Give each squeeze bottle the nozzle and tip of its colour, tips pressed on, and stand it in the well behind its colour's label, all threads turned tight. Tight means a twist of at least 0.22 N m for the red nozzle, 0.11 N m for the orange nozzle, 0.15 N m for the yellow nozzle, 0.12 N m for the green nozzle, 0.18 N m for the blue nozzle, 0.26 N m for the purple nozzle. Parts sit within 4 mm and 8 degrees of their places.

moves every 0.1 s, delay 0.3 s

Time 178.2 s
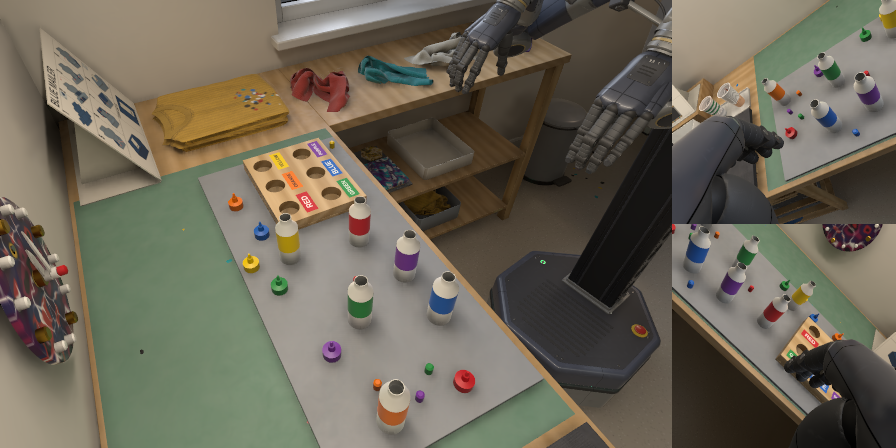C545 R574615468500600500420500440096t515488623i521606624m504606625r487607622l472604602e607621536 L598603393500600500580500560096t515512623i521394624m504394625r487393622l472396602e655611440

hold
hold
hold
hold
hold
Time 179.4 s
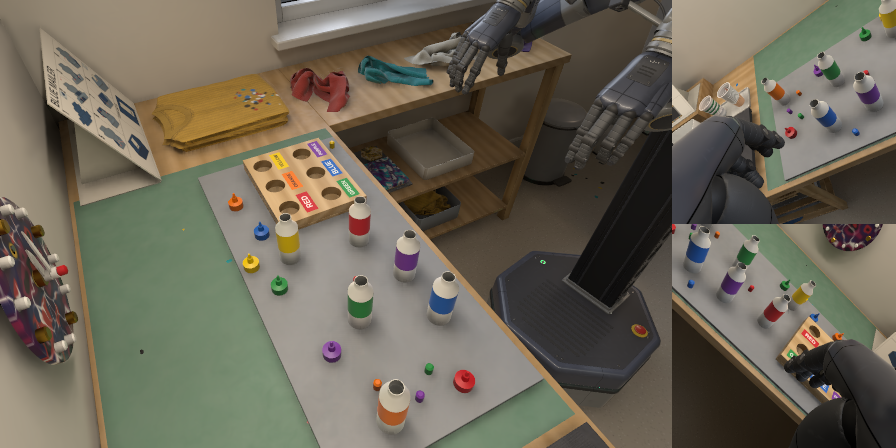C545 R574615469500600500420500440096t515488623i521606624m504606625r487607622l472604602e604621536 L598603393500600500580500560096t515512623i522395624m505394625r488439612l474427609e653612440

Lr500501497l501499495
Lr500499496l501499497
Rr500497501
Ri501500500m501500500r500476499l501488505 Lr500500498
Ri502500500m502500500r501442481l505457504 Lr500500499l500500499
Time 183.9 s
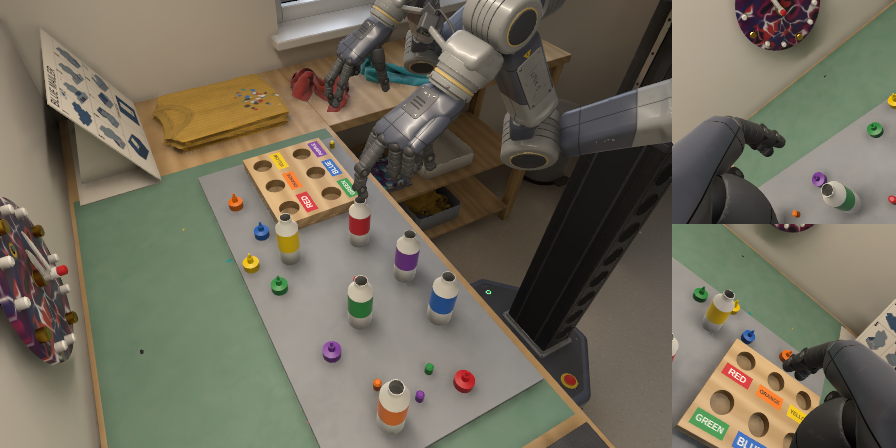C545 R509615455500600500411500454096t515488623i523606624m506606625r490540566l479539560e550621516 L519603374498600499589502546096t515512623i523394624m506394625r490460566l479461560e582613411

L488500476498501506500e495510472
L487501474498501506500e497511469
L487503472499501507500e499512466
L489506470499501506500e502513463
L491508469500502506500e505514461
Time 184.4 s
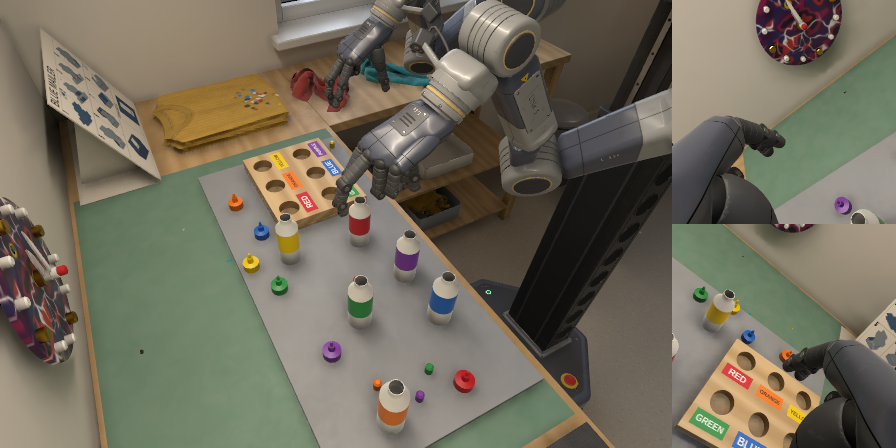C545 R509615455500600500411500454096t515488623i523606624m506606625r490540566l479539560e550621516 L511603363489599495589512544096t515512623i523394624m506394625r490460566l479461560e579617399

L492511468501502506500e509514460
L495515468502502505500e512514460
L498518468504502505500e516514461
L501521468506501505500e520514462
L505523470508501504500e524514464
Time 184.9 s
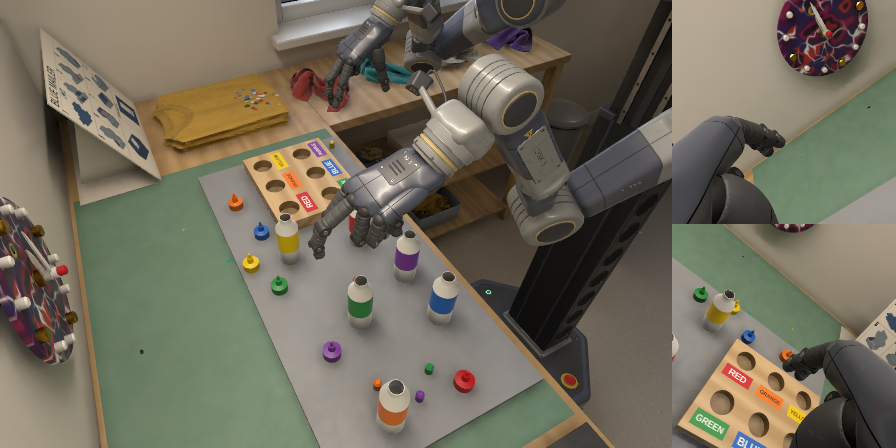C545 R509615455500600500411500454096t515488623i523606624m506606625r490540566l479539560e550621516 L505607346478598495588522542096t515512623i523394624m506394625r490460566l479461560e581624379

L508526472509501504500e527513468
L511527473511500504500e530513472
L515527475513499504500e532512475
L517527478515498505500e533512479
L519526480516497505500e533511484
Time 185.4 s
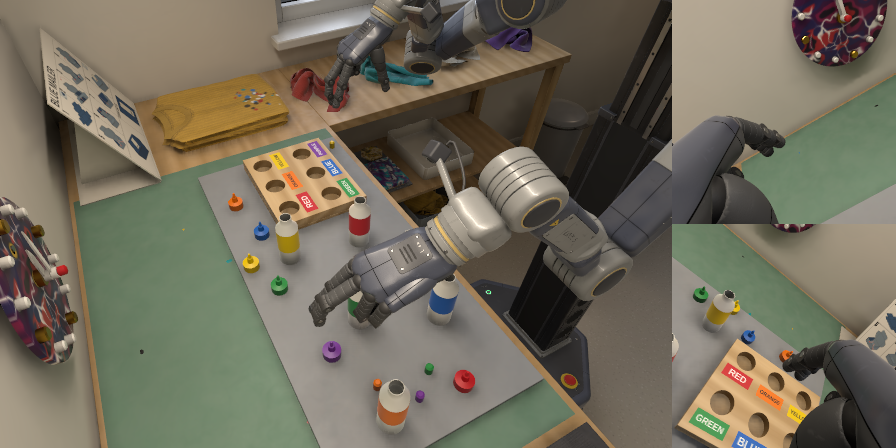C545 R509615455500600500411500454096t515488623i523606624m506606625r490540566l479539560e550622516 L506621330471595509588522543096t515512623i523394624m506394625r490460566l479461560e592632359

L520523482516496505500e532509488
L520521484517495506500e531508492
R501500500 L520519486517495506500e529508495
L520515488517495506500e526507498
L519512489516494506500e524506500
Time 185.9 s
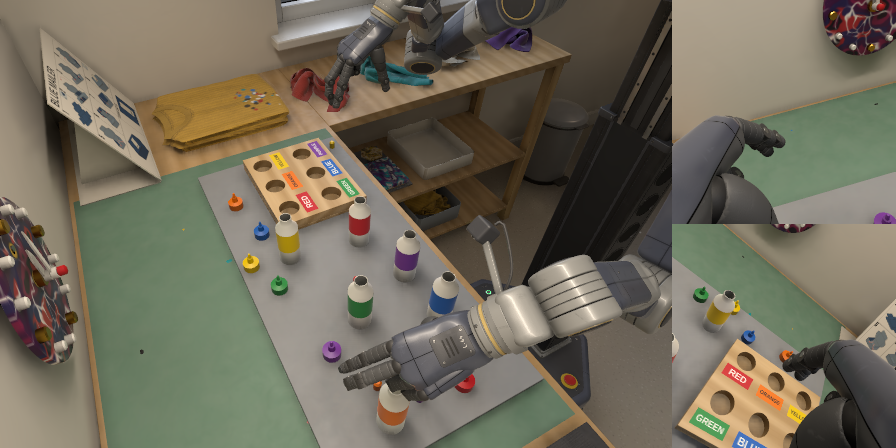C545 R509615455500600500411500454096t515488623i523606624m506606625r490540566l479539560e550621516 L515635320462586534583516553096t515512623i523394624m506394625r490460566l479461560e611638348

L517510490515493506500e522505502
L515508491514494506500e519505503
L514506492513495506500e516504504
L512505493511495505500e513503504
L510504494509495504500e510502504
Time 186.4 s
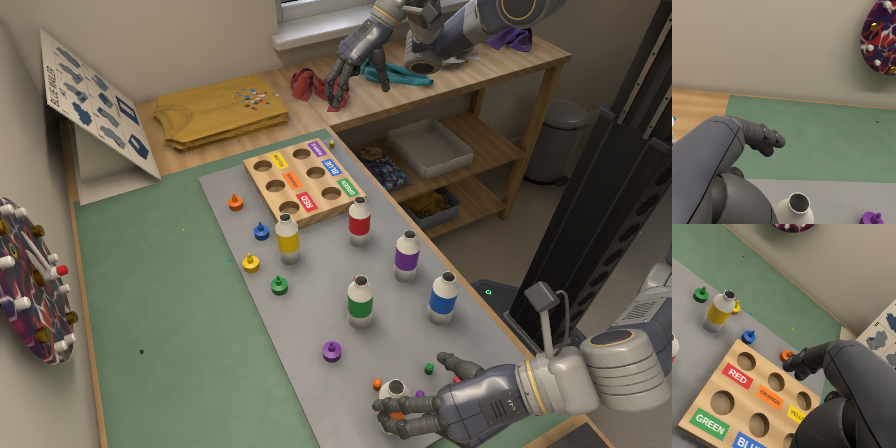C545 R509615455500600500411500454096t515488623i523606624m506606625r490540566l479539560e550622516 L525642314446565554574506567096t515512623i523394624m506394625r490460566l479461560e628643348

L508502495507496504500e508502503
L506501497505498503500e505501502
L504500499503499501500e502501501
Le501500500
hold
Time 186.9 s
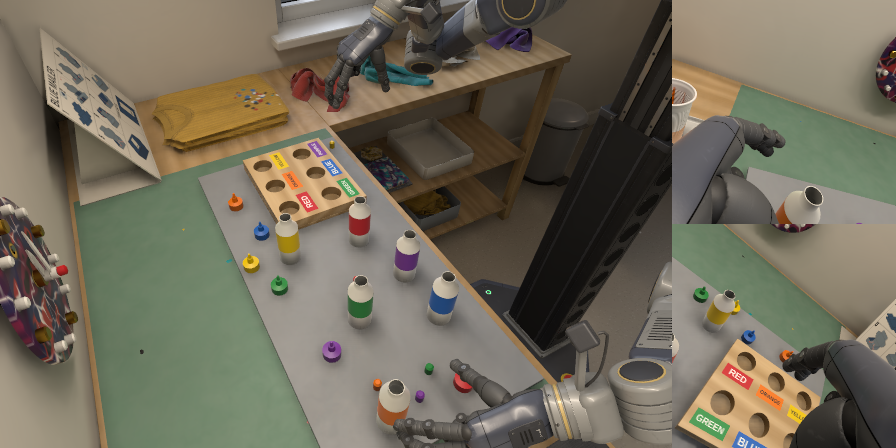C545 R509616454500600500411500454096t515488623i523606624m506606625r490540566l479539560e550622516 L529643311437551558568501573096t515512623i523394624m506394625r490460566l479461560e633644350

L501499500
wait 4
L502499500
hold
hold
hold
R500501483500499500500t500507501i500489501m500492500e489489501 L499505502t500493501i500511501m500508500
R500504465500498500500t500512501i500485501m500488500e477477502 L496510503t500488501i500515501m500512500
R499506452500498500500t500512501i501487500m500488500e468476491 L493515504t500488501i501513500m500512500
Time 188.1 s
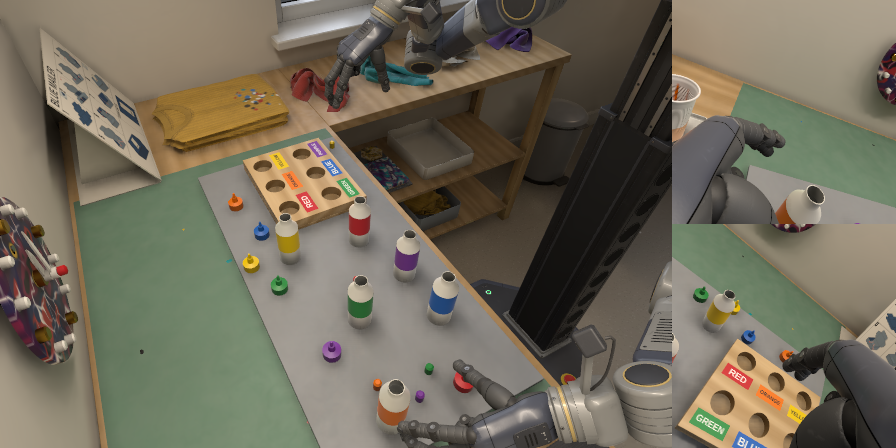C545 R509615454500600500411500454096t515488623i523606624m506606625r490540566l479539560e550622516 L530643311437550559568500573096t515512623i523394624m506394625r490460566l479461560e633644351

R499507444500498500500t500512500i501489500m500488500e463483474 L492519504t500488500i501511500m500512500
R499508441500497500500t500513500i500488500m500488500e464489462 L491521505t500489500i500505500m500512500
R499508441499497501500t500513500i500488500m501488500e469492457 L490522506t500494500i500505500m500505500
R500507442499497501500t500512500i500488500m501488500e474493455 L490521507500499501500t500499500i500501500
R500507442t500511500i500488500m500488500e477491453 L490521508t500491500i500506500m500504500r500500499l500500499
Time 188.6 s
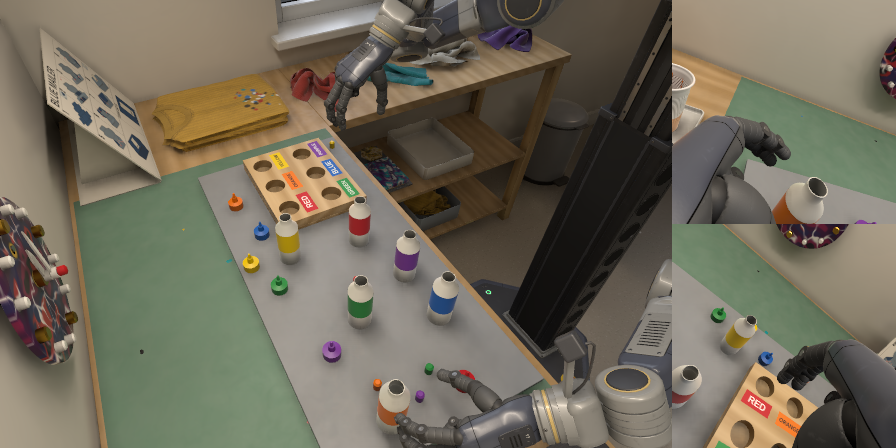C545 R508618435501600501413501452073t515502624i524588625m506592625r490540566l479539560e537612511 L527650312437550559568500573073t515498624i524412625m506408625r490460566l479461560e633645352

R499507442499498500500t500510500i500489500m500488500e482491452 L490519508t500497500i500501500m500503500r500500501l501500500
R499507441499497500500t500509500i500495500m500489500e487493452 L490517507t500490500i499505500m500505500r500500499l500500499
R499508441500497501500t500508500i500497500m500495500e490491452 L492514506t500502500i500498500m501500500r500500501l500500501
R498508442500497501500t500503500m500497500e495493452 L494511507t500503500
R498507442499497501500e501496451 L495508506m500498500
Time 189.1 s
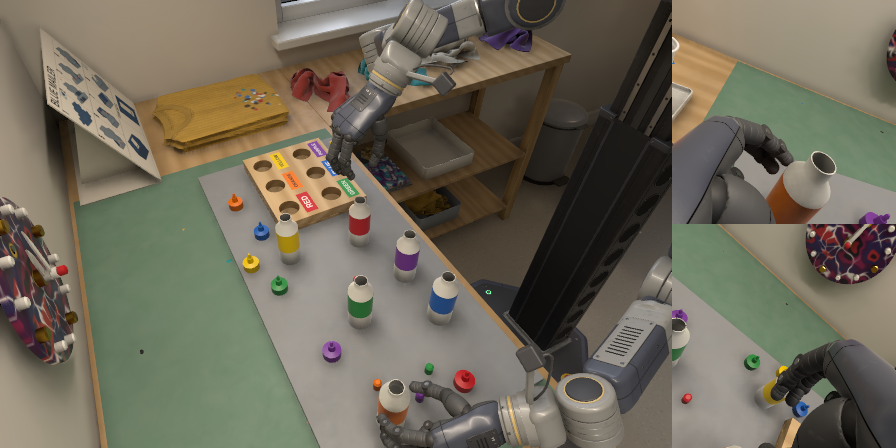C545 R507623402501600500415501447035t515520624i524569626m506572625r490540566l479539560e523607485 L520662316436550559568500574055t515487624i524418625m506417625r490460565l479461559e631646354

R499507443499497500500t501506499i499496499m500496499r500501499l500500499 L496505505
R498507443499497500500t500502500i500499500m500499500r500501500 L499503503
R498507445499497501500 Ll500500499
R498505455499498501500 L501499501
R498503468i500501500m500501500
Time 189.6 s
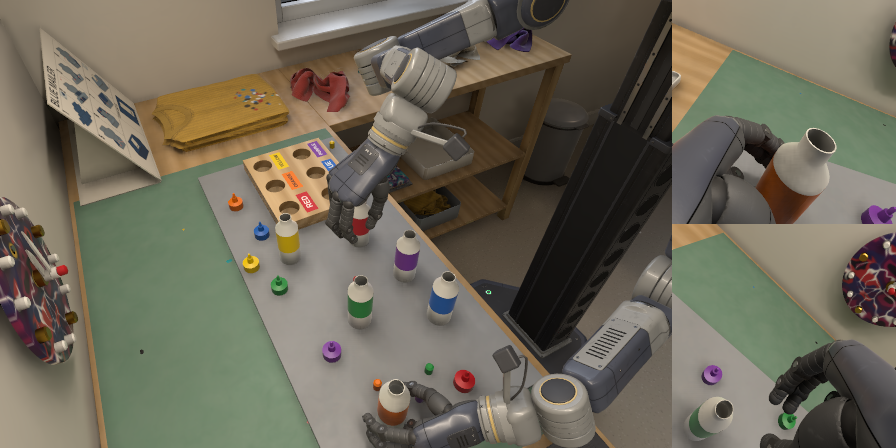C545 R507627368500600501418501442023t515528624i524565625m506565625r490540566l479539560e521603457 L516668319436550559568500574058t515489624i524417625m506417625r490460566l478461560e630645354

R499502484499499500500
hold
hold
hold
hold
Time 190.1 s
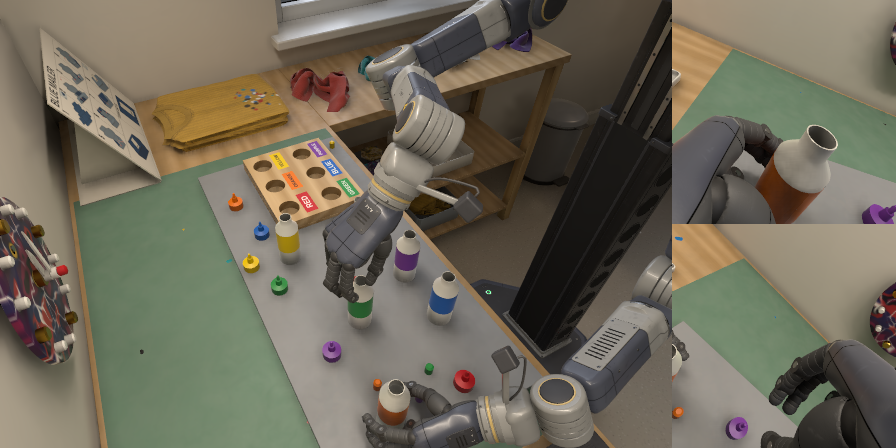C545 R506630346500600501420501439022t515529624i524565625m507565625r490541566l478539559e526599439 L516668319436549559568500574058t515490624i524417625m506416625r490460566l478461559e630646355

hold
hold
R501498502
hold
hold
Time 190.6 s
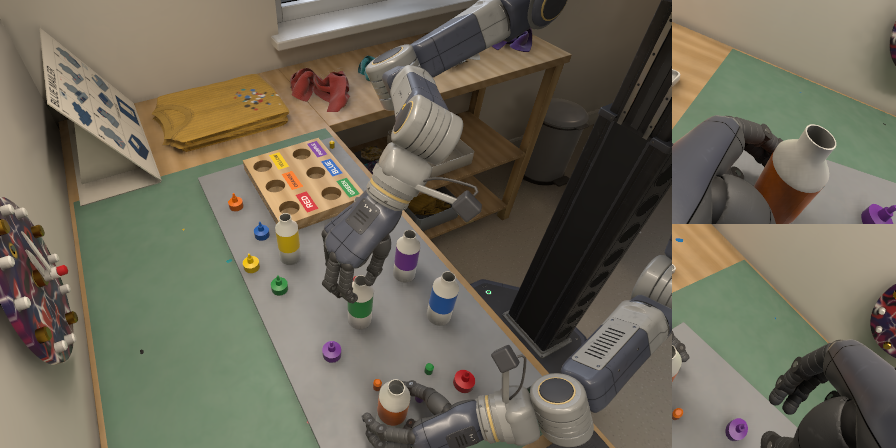C545 R506630346500600500421500439022t515529625i524565625m507565625r490541566l478539559e526599440 L516668319436550559568500574058t515490624i524417625m506416625r490460566l478461559e630646355

hold
L500499501t500495500i500505500m500505500
L499499502
Li500505500m500505500
L499499503499500500500t500496500i500505500m500505500
Lt500496500i500505500m500505500
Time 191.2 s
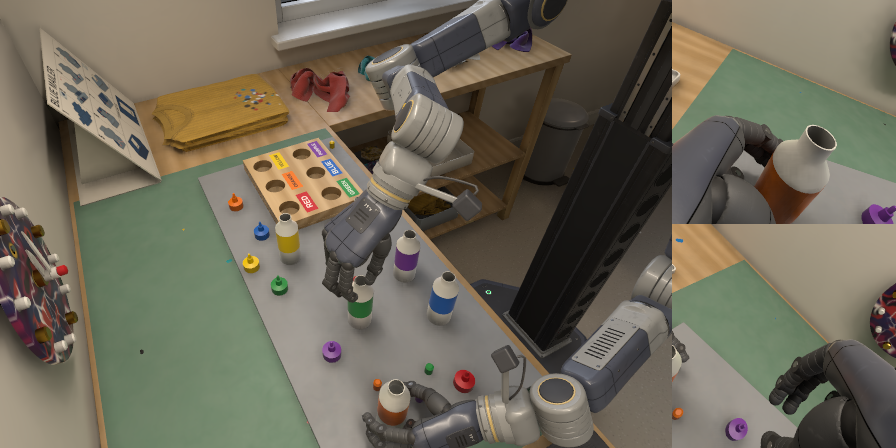C545 R506630347500600500421500439022t515529625i524565625m507565625r490541566l478539559e525599440 L516668319436550559568500574053t515487625i524419625m506419625r490460566l478461559e630645355

L500499503t500496500i500505500m500505500
L499499502t500496500i500505500m500505500
L499499502t500496500i500505500m500505500
L499499502t500496500i500505500m500505500
L500499503t500495500i500505500m500505500
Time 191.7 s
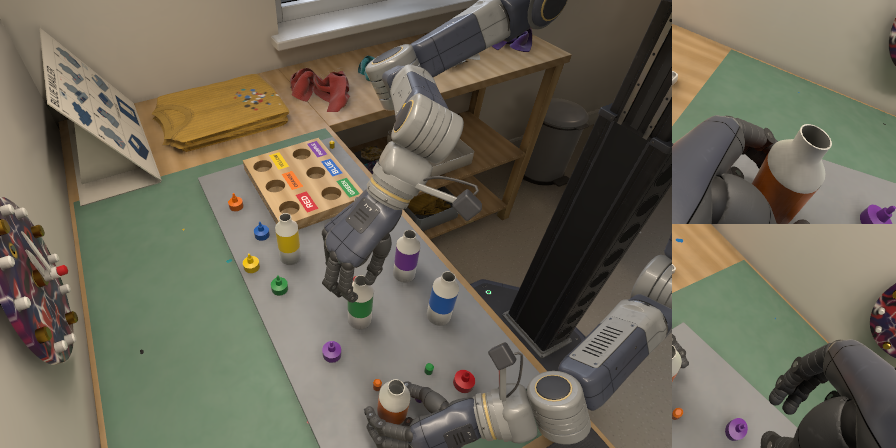C545 R506630347500600500421500439022t515529625i524565625m507565625r490541566l478539559e525599440 L516668319436550558567501574040t515481625i524427625m506427625r490460566l478461559e630646355

L500499503t500495500i500505500m500505500
L499499502t500495500i500505500m500505500
L499499502t499501500i500505500m500500499
L500499502500501499500i500505500
L500499502t500495499i500501500m500503499
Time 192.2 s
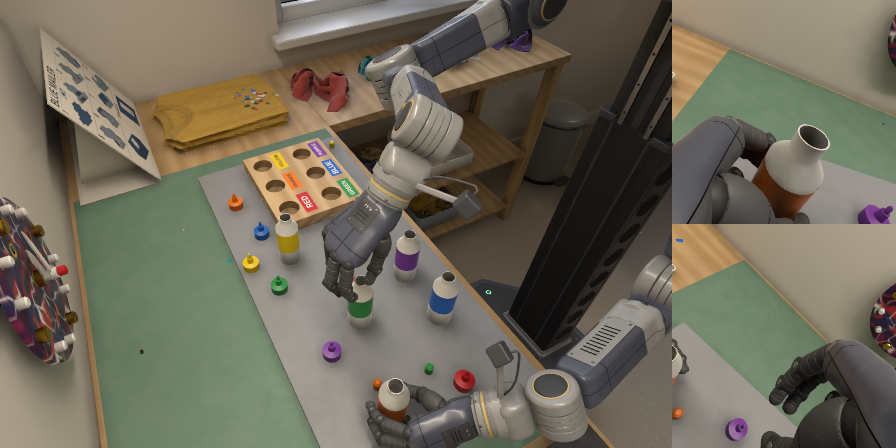C545 R506630347500600500421500439022t515529625i524565625m507565625r490541566l478539559e525599440 L515668320436550558567501574027t516476625i524435625m506433626r490460566l478461559e630646355

L500499501500500500500t501487498i499502499m500507499r500499498l501500499
Lt502481495i499505497m500510497r500500497l501500497
Lt502481495i499508497m500510496r500500497
Lt501483495m499510496r500500497l501500497
Lr500500497
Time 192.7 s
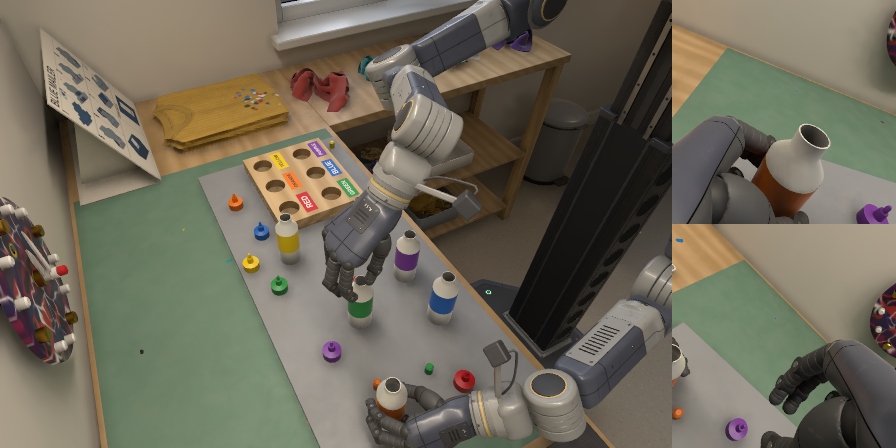C545 R506630347500600500421500439022t515529625i524565625m507565625r490541566l478539559e525599440 L514668320437550559568500573023t515474625i524438625m506434626r490460565l479461559e629645354

L501497501t500490497i499504499m499507497r500500497l501499498
R501502500e499498500 L502492501t501490498r500500497l500500498
R504513494e503502496 L506483497499503500500m500507498l500500498
R507525488e508507490 L512474492499506500500r500499497l500500498
R511536481e513511485 L520466485500510500500
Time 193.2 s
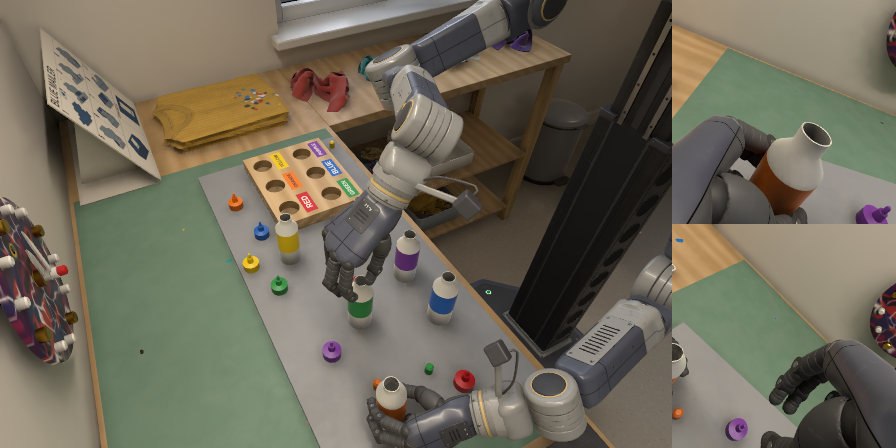C545 R506630346500600500421500439022t515529625i524565625m507565625r490541566l478539559e525599440 L515667320437550559568500573020t515472624i523439624m506435625r490460560l479460554e629645354

R513544477e517513481 L528464480501513500500t501488497i499505499l500499499
R513546476e520512479 L531463477500515500500t501487497i499506499m500508497r499499499l500499499
R512545479499501501500e521511479 L531463477500516500500t501485496i499507498
R508538487e517509485 L531463477500516500500t501484496m499509497r500499499l500499499
R505528495 L531463478500516500500r500498499
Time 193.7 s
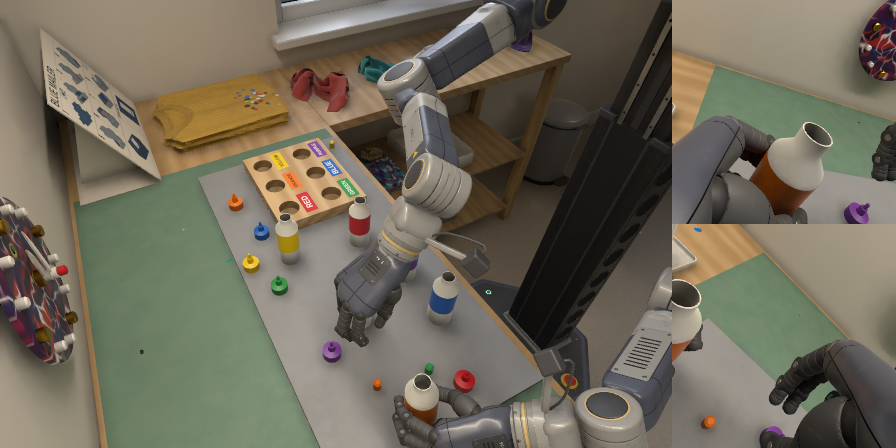C545 R511648337500600501421501439022t515529625i524565625m507565625r490541566l478539559e531603433 L525652313447551568579500561020t515472624i523438625m506436626r490459557l479460552e630643347

R502515500 L531462478500516501500
L531463478500516500500
L531464478500515500500
L530466480500515500500
L524472484500513500500
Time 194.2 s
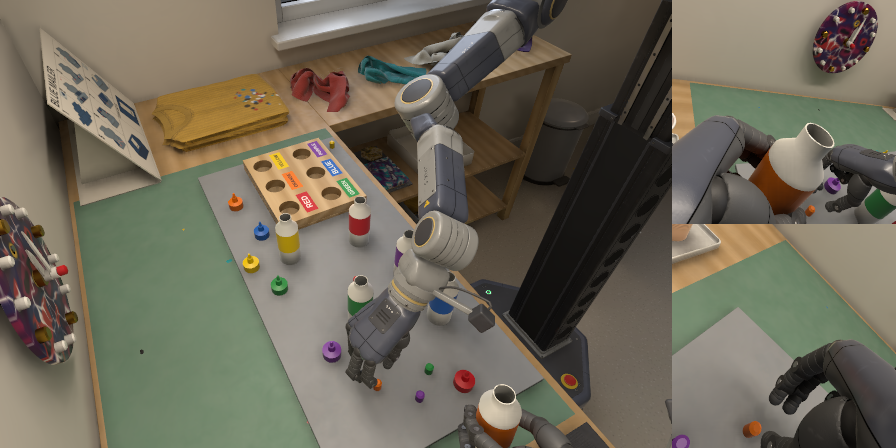C545 R514664331500600500420500440022t515529625i524565625m507565625r490541566l478539559e538607427 L543632300470550581594501535018t515471624i523439624m506437626r490457556l478458551e629630328

L517478489500509500500
L509488496500505500500
L503496500
hold
hold
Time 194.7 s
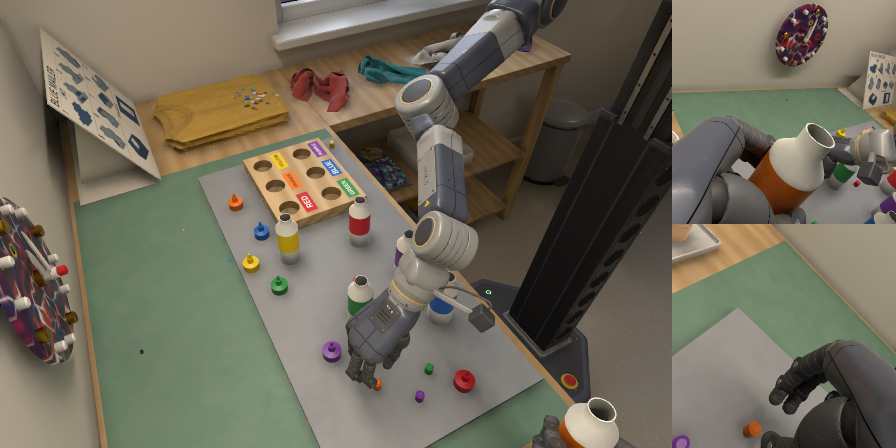C545 R514664331499600500420499440022t515529625i524565625m507565625r490541566l478539559e538607427 L557617291488550586599501513018t515471624i523439624m506437626r490457556l478458551e627612314

L501499502
R500500501 Lt503485496m500508496
R500508501
R501515501500499499500
R501518502
R501517502
R501514501
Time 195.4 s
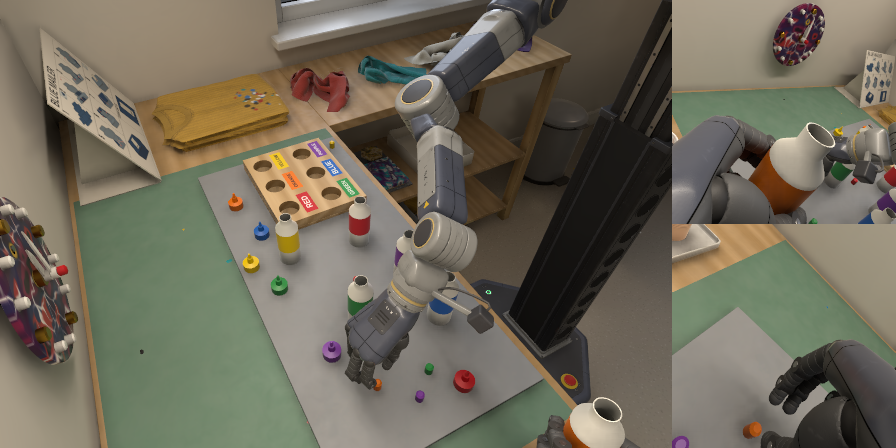C545 R513665331500600500420499440022t515529625i524565625m507565625r490541566l478539559e539608427 L557617291489550586599501513018t515471624i523439624m506437625r490457556l478458551e626611313

R501510501
R501506502
hold
hold
hold
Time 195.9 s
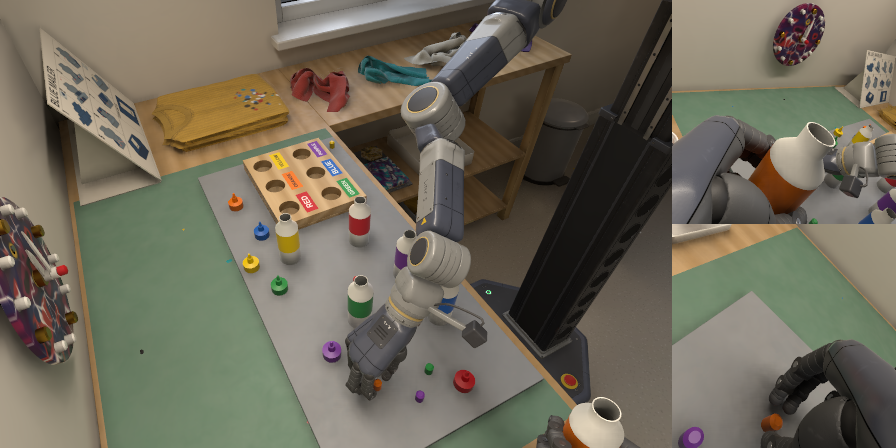C545 R514675331500600500421500439022t515529625i524565625m507565625r490541566l478539559e542611426 L557617291489550586599501513018t516471624i523439624m506437625r490457556l478458551e626611313

hold
hold
R501498502
hold
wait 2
Rt500505500i500495500m500495500
